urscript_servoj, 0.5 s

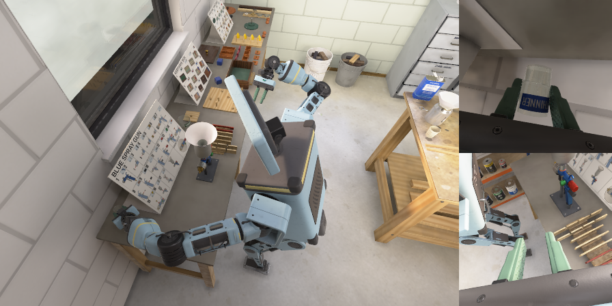R joints 115 111 -66 117 -33 95 -64, 262 -410 1165, 9 73 -67, 99 -11 1, 30. L joints 114 42 -127 66 59 0 -133, 743 335 888, 79 -28 -54, 34 94 2, 40. Torso joints 437. Base. Camera 38 642 2079, 21 -57 -79, -94 -35 1
servoj([2.0027, 1.9359, -1.1549, 2.0387, -0.5726, 1.6538, -1.1169]) # right
rq_move(186) # right
servoj([1.9884, 0.7263, -2.2097, 1.1586, 1.0212, -0.0074, -2.3132]) # left
rq_move(163) # left
set_torso([0.437])
set_base([0.000, 0.000, 0.0000])

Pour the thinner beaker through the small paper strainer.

servoj([2.0019, 1.9360, -1.1563, 2.0388, -0.5737, 1.6532, -1.1179]) # right
servoj([1.8255, 1.0759, -1.7732, 1.6599, 0.7210, -0.3597, -2.2753]) # left
rq_move(176) # left
